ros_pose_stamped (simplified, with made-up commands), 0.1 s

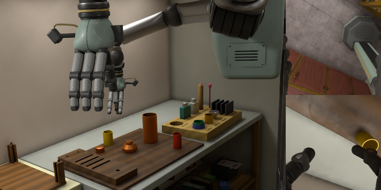R 587 -404 148, -2 3 -100, -13 99 3, 56, tips 0 -38 145, 23 100 132, 0 36 147, -23 102 130. L 334 449 432, 0 0 -100, 0 -100 0, 126, tips 0 76 145, 23 -74 147, 0 -74 147, -23 -74 147. Base. Camera 70 1122 599, 25 -94 -24, -97 -24 -5
right_pose: {position: {x: 0.5870, y: -0.4040, z: 0.1482}, orientation: {x: 0.066, y: -0.998, z: -0.014, w: 0.007}}
right_gripper: {position: 0.0556}
right_thumb: {thumb_x: 0.0000, thumb_y: -0.0376, thumb_z: 0.1450}
right_index: {index_x: 0.0230, index_y: 0.0999, index_z: 0.1316}
right_middle: {middle_x: 0.0000, middle_y: 0.0357, middle_z: 0.1466}
right_ring: {ring_x: -0.0230, ring_y: 0.1021, ring_z: 0.1296}
left_pose: {position: {x: 0.3344, y: 0.4493, z: 0.4322}, orientation: {x: 1.000, y: 0.000, z: -0.001, w: 0.000}}
left_gripper: {position: 0.1261}
left_thumb: {thumb_x: 0.0000, thumb_y: 0.0757, thumb_z: 0.1449}
left_index: {index_x: 0.0230, index_y: -0.0741, index_z: 0.1465}
left_middle: {middle_x: 0.0000, middle_y: -0.0741, middle_z: 0.1465}
left_ring: {ring_x: -0.0230, ring_y: -0.0741, ring_z: 0.1465}
base: {forward: 0.0000, left: 0.0000, turn_left: 0.000}

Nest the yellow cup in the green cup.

right_pose: {position: {x: 0.6064, y: -0.3583, z: 0.1296}, orientation: {x: 0.057, y: -0.998, z: -0.013, w: 0.002}}
right_gripper: {position: 0.0563}
right_thumb: {thumb_x: 0.0000, thumb_y: -0.0382, thumb_z: 0.1450}
right_index: {index_x: 0.0230, index_y: 0.1037, index_z: 0.1278}
right_middle: {middle_x: 0.0000, middle_y: 0.0367, middle_z: 0.1466}
right_ring: {ring_x: -0.0230, ring_y: 0.1023, ring_z: 0.1299}
left_pose: {position: {x: 0.3344, y: 0.4496, z: 0.4321}, orientation: {x: 1.000, y: 0.000, z: -0.001, w: 0.001}}
